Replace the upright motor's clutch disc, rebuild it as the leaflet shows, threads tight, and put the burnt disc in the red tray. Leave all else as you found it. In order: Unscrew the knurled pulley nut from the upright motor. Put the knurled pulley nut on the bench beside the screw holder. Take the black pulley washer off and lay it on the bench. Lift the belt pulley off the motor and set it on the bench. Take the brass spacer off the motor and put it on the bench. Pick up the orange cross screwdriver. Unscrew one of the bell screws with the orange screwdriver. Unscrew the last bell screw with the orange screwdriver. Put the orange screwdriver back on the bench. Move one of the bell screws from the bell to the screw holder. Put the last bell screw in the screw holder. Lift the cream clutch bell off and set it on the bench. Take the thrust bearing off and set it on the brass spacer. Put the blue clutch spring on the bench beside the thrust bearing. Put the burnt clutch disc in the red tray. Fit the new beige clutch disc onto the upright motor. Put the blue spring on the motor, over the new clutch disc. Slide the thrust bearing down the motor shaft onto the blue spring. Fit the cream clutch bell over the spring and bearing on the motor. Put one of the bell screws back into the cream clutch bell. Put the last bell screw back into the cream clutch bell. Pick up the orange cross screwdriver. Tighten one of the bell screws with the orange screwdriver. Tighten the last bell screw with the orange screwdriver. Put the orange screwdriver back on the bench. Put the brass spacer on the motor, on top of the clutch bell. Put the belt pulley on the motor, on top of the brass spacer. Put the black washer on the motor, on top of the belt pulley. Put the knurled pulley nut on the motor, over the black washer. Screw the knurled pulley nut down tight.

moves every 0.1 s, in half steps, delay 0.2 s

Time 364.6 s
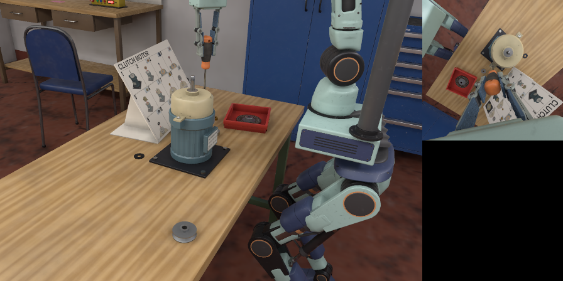C527 R496565530500600500410500457031e582482520

R498508501500616500500
R498508501500616500500
R498508501500616500500
R498508501500616500500
R499508503500616500500
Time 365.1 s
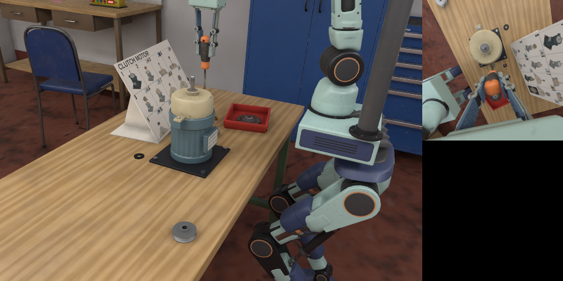C527 R495565530499600499418500558030e582482520

R498508501500616500500
R498508501500616500500
R498508501500616500500
R499508503500618500500
R501508502500616500500
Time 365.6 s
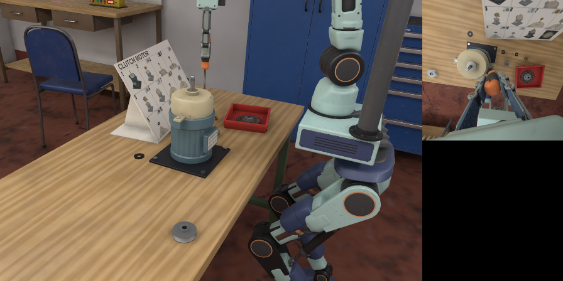C527 R495565531499600500512500599030e582482520

R501508502500616500500
R501508502502618499500
R500508500502616499500
R501508502500616500500
R501508502500616500500
